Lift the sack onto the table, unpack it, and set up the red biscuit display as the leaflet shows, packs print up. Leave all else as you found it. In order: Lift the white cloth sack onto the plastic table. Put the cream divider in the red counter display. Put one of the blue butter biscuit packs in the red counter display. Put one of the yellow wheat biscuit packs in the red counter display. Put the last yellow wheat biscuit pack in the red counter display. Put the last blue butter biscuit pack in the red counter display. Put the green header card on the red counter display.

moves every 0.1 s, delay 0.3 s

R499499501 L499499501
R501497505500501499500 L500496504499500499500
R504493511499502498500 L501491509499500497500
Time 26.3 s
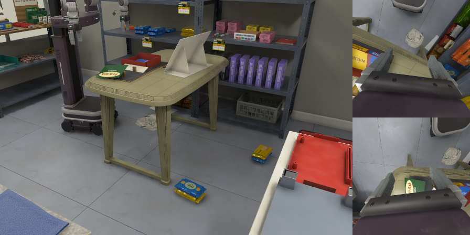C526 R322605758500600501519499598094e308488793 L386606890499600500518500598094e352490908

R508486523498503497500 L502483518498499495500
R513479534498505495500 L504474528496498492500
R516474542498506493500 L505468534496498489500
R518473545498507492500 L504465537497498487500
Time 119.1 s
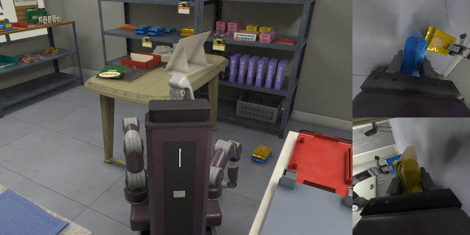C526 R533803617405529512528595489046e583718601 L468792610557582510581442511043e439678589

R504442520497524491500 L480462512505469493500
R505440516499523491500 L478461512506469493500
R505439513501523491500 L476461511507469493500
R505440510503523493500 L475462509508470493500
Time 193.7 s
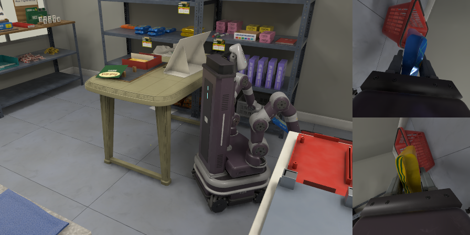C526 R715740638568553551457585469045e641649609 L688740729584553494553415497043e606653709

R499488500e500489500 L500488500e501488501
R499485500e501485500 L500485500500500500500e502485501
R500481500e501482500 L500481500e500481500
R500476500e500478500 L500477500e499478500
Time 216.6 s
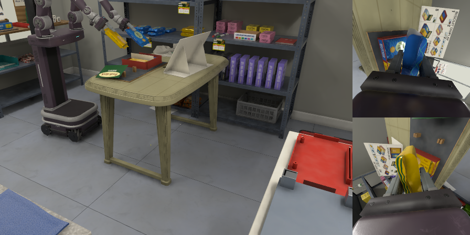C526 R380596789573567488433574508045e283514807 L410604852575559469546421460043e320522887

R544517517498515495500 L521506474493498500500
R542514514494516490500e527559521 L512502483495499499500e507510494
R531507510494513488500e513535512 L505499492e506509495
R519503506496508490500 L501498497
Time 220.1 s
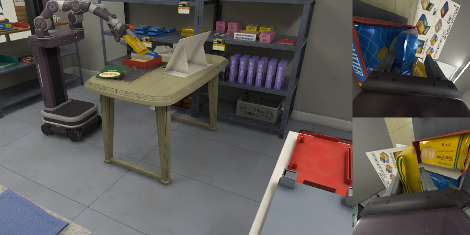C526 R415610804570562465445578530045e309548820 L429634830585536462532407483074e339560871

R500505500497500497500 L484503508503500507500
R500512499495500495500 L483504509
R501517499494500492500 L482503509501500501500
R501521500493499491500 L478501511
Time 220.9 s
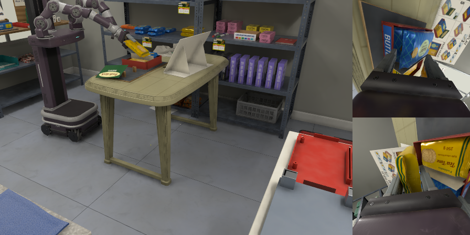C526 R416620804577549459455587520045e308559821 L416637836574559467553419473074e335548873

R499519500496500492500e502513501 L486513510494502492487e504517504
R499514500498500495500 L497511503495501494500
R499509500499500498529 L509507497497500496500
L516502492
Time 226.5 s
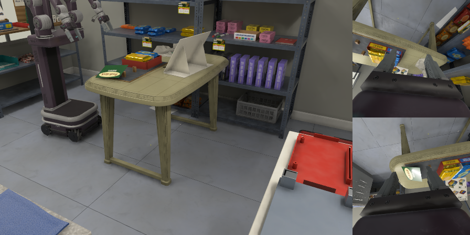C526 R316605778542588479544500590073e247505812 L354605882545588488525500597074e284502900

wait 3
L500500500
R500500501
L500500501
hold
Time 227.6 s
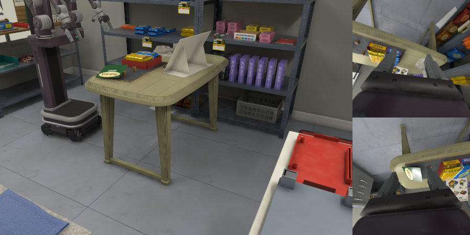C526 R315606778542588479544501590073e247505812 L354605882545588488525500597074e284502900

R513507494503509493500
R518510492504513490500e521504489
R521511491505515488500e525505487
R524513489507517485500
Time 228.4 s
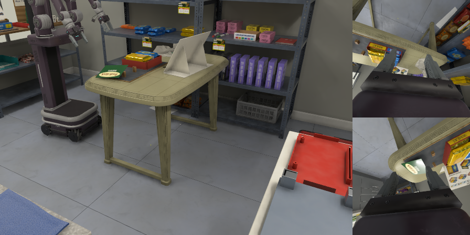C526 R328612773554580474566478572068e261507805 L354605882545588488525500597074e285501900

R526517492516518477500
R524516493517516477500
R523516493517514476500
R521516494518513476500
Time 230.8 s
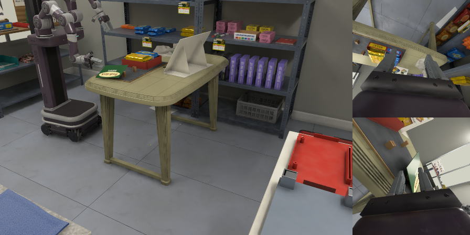C526 R362646763595513471501407464036e300569783 L354605882545588488525500597074e285501900

R513497495500500500496
R512495495499501498500
R509492496498502496481
R505488499497504491500
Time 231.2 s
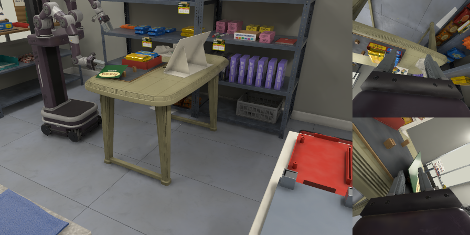C526 R367648761595513471501407464036e301572783 L354605882545588488525500597074e284501900

R501484501495505486484
R498488502496504489500
R498495501
R499494501
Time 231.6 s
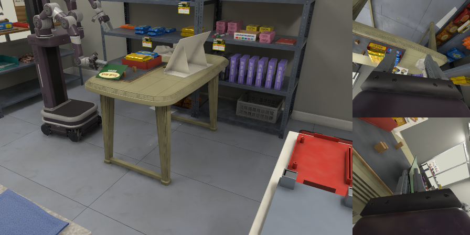C526 R371644759594502466490406467004e303574785 L354605882545588488525500597074e284501900

R499489500
R499480500
R500471501499499500500
R501468503496498500500
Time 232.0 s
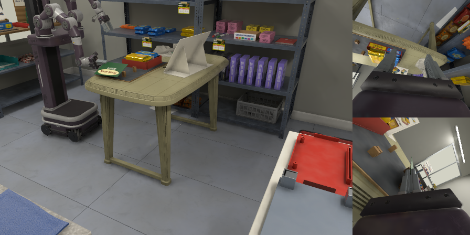C526 R371641760593495464483406470002e304577787 L354605882545588488525500597074e284501900

R503469505492495501500
R506474510485491502500
R508479514479487502500
R508481517474485502500
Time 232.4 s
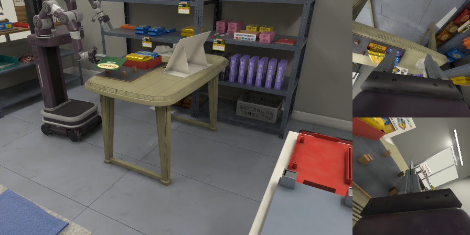C526 R371629760594495466485405473002e302567787 L354605882545588488525500597074e284501900

R508482518472484501500
R506483519471484499500
R504483519470484497500 L499499500500501500500
R503484518470484495500 L500497496502505499500
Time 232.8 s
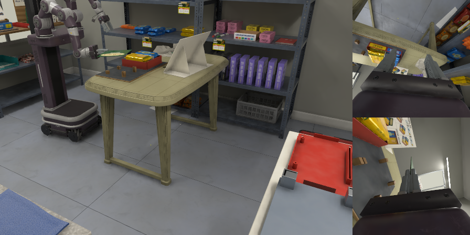C526 R375620767599490487490401503002e300561784 L354605882545588488525500597074e284501900

R501485518470484493500 L500493491504510499500
R500487518471485491500 L501487483507519498500
R499488516471485490500 L502482475510526497500
R498489516472485489500 L501480471511530497500
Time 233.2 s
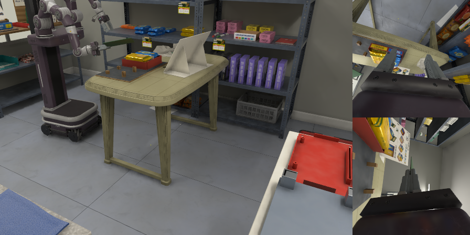C526 R377614775597485516479412542002e297559780 L354605881545588488530498595074e284501900

R496490515472486487500 L501478469512532496460
R495491514472486486500 L500477467512534495500
R495492514472486485500 L499476467512534495460
R495492513473486484500 L499476467512533495489
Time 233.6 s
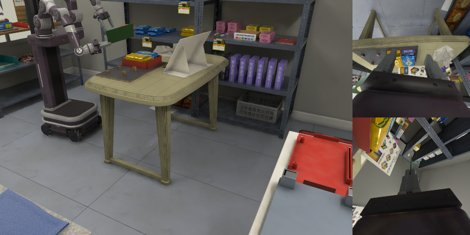C526 R377609782588482544455440566002e296560777 L356597870543589484564483575074e282500900

R494493512473486483500 L499476467512534495500
R494495511474485483500 L498476468512533495500
R493496510475485483500 L497475468512533495500
R493496509476486483500 L496477469511531495500
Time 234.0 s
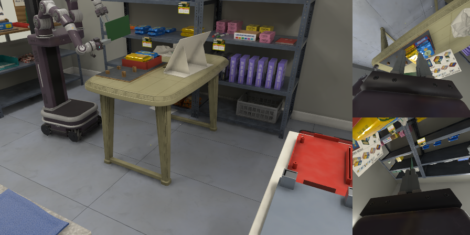C526 R375606787572486568431483570002e296561774 L356587856540589480589467531030e282499899

R494496508478487484500 L496478471510529495500
R495497506484490488500 L497482479507522496500
R496499504490493492500 L498489487504514497500
L498494494502507498500
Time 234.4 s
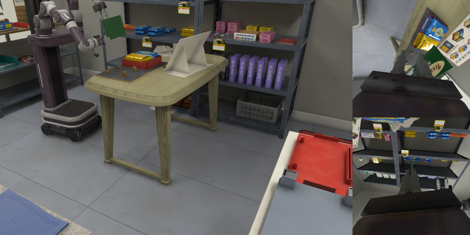C526 R372604791553498585419527551002e298562773 L355577842536591478589459479030e284499896

R499498501499499499500
hold
hold
hold
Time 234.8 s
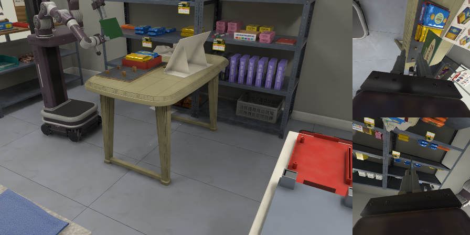C526 R371604792545505589418542539002e298562773 L355573837536591478582458461030e285499894

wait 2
R499499502
L499499502
L499499502500501500500
hold
L500499501500500500500
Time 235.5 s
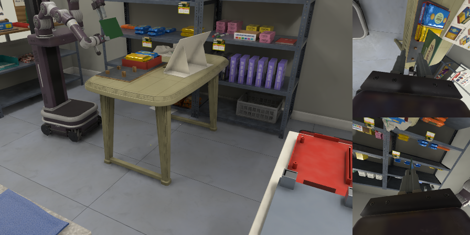C526 R371604792545505589418542539002e298562773 L355573837536591477582458461030e285499894

hold
B503503497
B509508491
L500500501 B516514484
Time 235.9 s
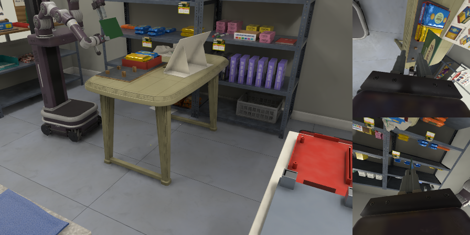C526 R371604792545505589418542539002e298562773 L355573837535591477582458461030e285499894

B522519478
B528524473
B534528467
B539531462
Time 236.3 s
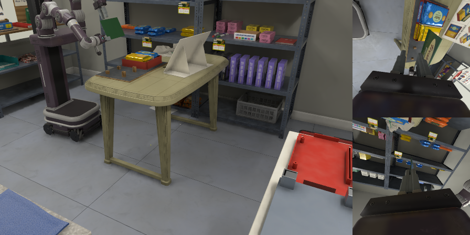C526 R374604790548504587420542542002e301562774 L359573835535591476580458458030e290499895

B544535458
B548539455
B551541451
B553542449
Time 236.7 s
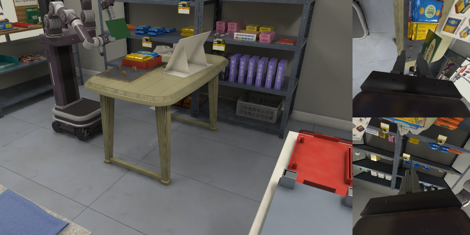C526 R385604783557505582424542551002e309562774 L375573830532591473575458450030e311499896

B554543448
B555543448
B555543448
B554542449
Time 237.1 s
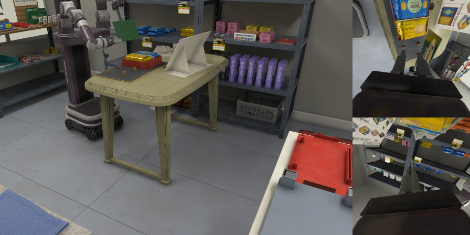C526 R399604771569505572433542561002e323562774 L396573819528591468567458439030e342499894

B551540451
B548539454
B544536457
B540532461
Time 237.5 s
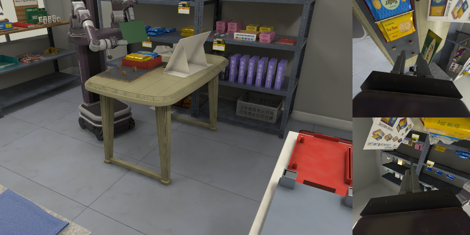C526 R412604756579505561443541571002e337562771 L417573804522591464557458429030e374499886

B534528467
B529525472
B523520477
B517514484
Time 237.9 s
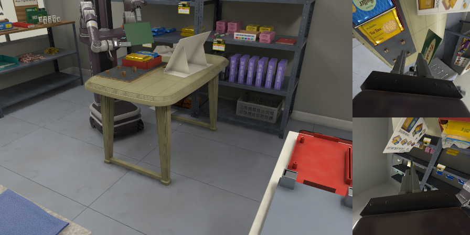C526 R420604743586505550452541578002e347561767 L431573789517591462547458423030e400499877

B510508490
hold
hold
hold
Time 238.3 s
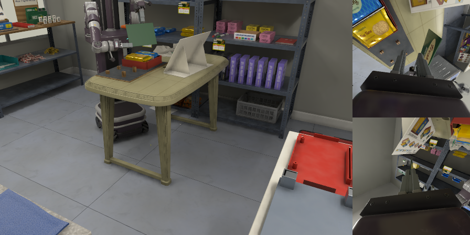C526 R424604737589505545457541580002e353561764 L437573782515591461543458420030e414499870

hold
hold
hold
hold
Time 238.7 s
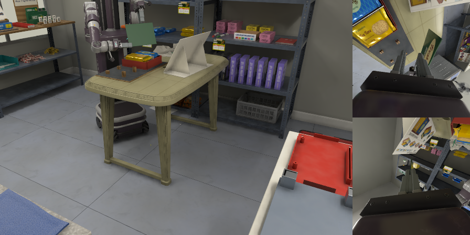C526 R423604736589505545458542580002e354561764 L436572782515591461542458420030e415499869

L500499501
L501499498
L503498493500500499497
L506496487500499499500
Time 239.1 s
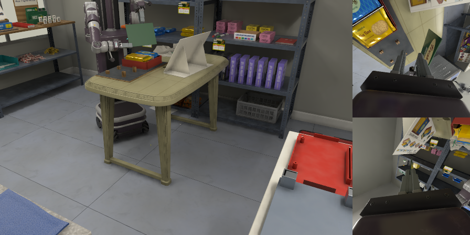C526 R423604736589505545458542581002e354562764 L437573781515591461542458420030e415499869

L507495482501499499500
L508494478500499498500
L509494477500499498500
L509496478500499498500
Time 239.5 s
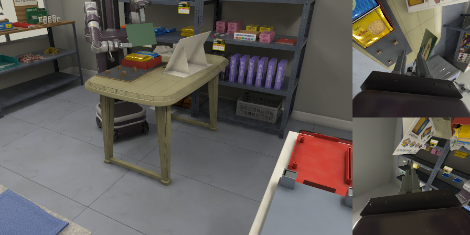C526 R423604736589505545458542581002e354562764 L439572777516591461542458420027e415500866

L509499480500499498500
L507507486
L505514490
L504517492
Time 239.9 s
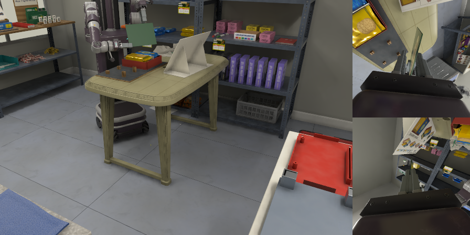C526 R423604736589505545458542581002e354561764 L442570768519591463543458420027e417502856

L504517494
L503513496
L502507498499500499473
L501503500
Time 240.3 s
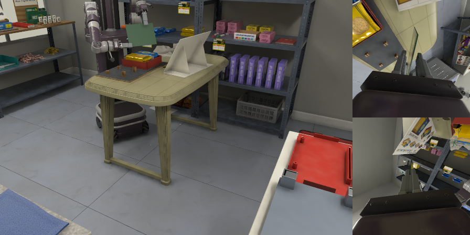C526 R423604736589505545458542581002e354561764 L445577762520591463543458420027e419505849

L500501501500500500500
hold
hold
hold
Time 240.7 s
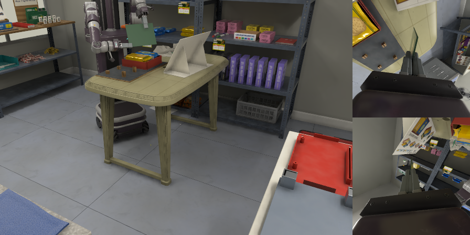C526 R423604736589505545458542580002e354561764 L446580760520590462542457420006e420506847

R500498501500500500540
R500498501500500500540
R500499502501500500540
R500500502501500500540
R500500501500500500540
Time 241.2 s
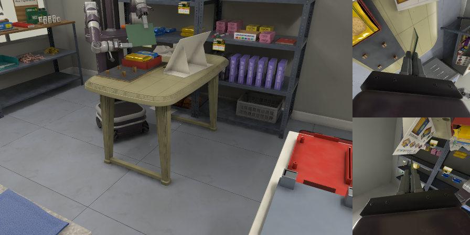C526 R423604736589505545457542580022e354561764 L446580761520591463542458420006e420506847

R500499501500500500512
R499499501
R492498497
R483498493
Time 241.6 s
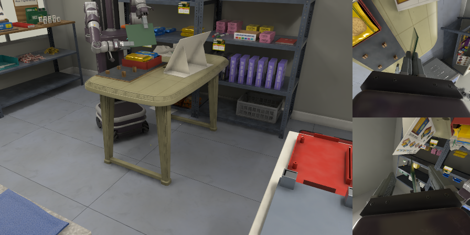C526 R423604736589505545457541580087e354562764 L446580760520591463542458420006e420506847

R475498489
R471497487 L500499503
R473498489 L503502509501497502500
R480498492 L506507518502494504500
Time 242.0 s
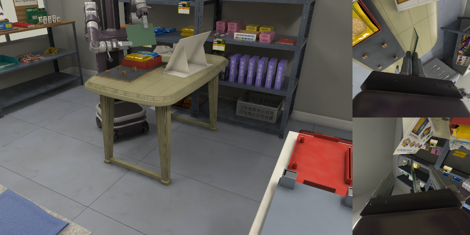C526 R419604734589505545457541581090e352562763 L446580760520591463542458420006e420506847

R489498496 L511514532504490506500
L514519545506487509500
L517522552507484510500
L517523554508483511500
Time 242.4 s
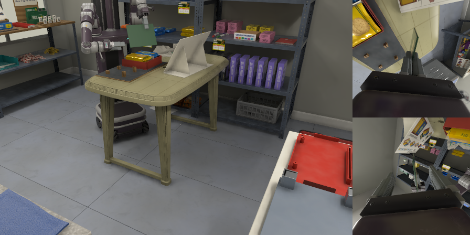C526 R408603729589505545458541581090e346564760 L447582764519592465547460421006e420506848

L517524554508483511500
L517524554508483511500
L516523553508483510500
L515521549508484510500
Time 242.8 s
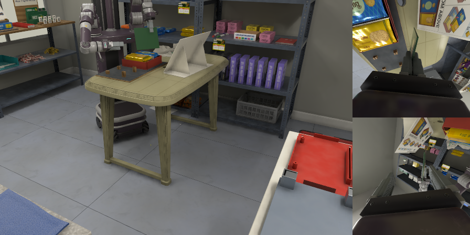C526 R407603728589504545457541581090e345564760 L453591785512597477568475431006e423504855

L511516537507488507500
L507510524504492504500
L503504513
L501500505501499501500
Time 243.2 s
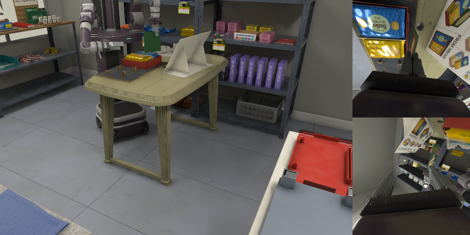C526 R408603728589504545457541581090e345564760 L460601807500599488586494449006e427504860

hold
L500500500
hold
hold
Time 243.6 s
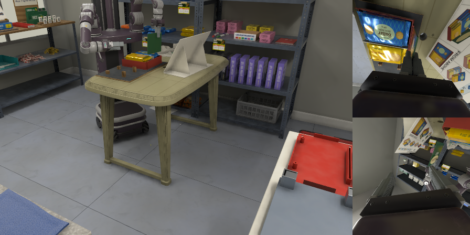C526 R408603728589504545457541581090e345564760 L461604813496600492590500455006e429504861

L498505501
L496510501
L497512500
L498511499
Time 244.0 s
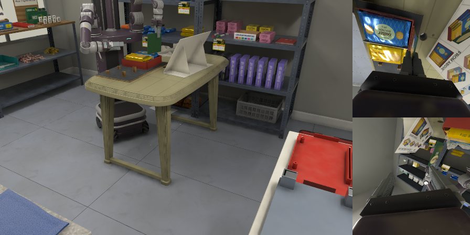C526 R408603728589504545457541581090e345564760 L461604813496600492590500456006e429504860

L499507500
hold
hold
L500499501
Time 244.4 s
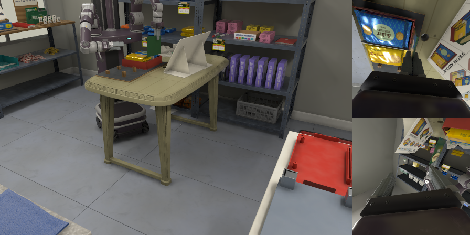C526 R408603728589504545457541581090e345564760 L460609813496600492590500455006e431505858

hold
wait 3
L500501500
L501503500
L501505500
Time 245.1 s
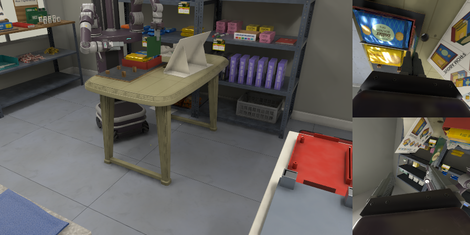C526 R408603728589504545457541581090e345564760 L460610813496600492590500455006e431506858

L500505500
L499504500
L499504500
L500504500
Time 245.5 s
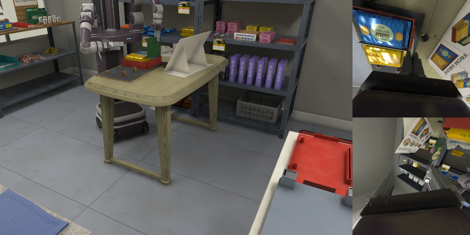C526 R408603728589504545457541581090e345564760 L461612812496600492590500456006e432506857

L500504500
L500504501
L500504502500501500500
L500504502501501500500
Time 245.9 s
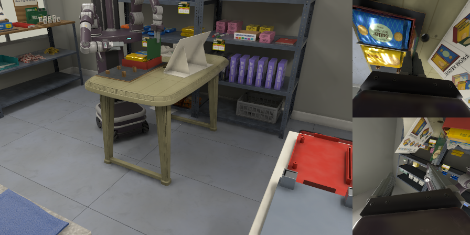C526 R408603728589504545458541581090e345564760 L460614812496600492590500456006e432507855

L500505501501500499500
L500504500501500499500
L499504499501500499500
L499504498502500499500
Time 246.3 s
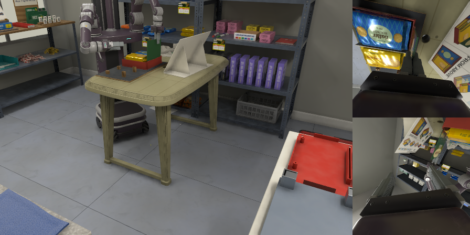C526 R408603728589504545457541581090e345564760 L460616812496600493589501455006e433508854

L499504499502500499500
L499504499501500499500
L498505499501500499500
L498505499501500499500
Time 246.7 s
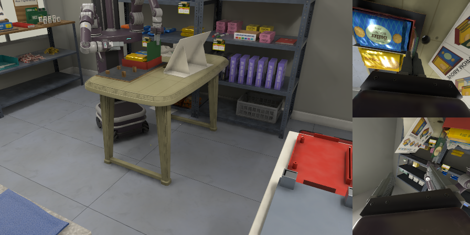C526 R408603728589504545458541581090e345564760 L460618811497600496589501455006e434509852

L499504499501500499500
L499504499501500499500
L499504499
L500505500501500500500
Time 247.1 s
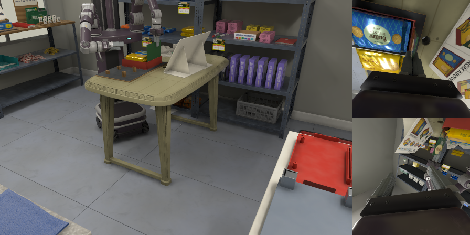C526 R408603728589504545457541581090e345564760 L460621811499600499589500455006e434511849

L500505500
L499505501
L499505501
L500505501
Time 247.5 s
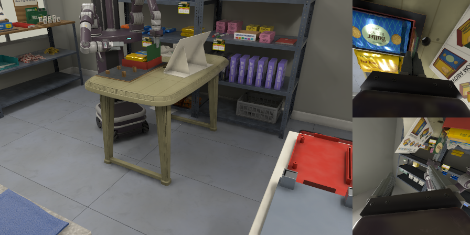C526 R408603728589504545458541581090e345564760 L460623810500600501589501455006e435512847

L500505500
L500505500
L500504501
L500504501
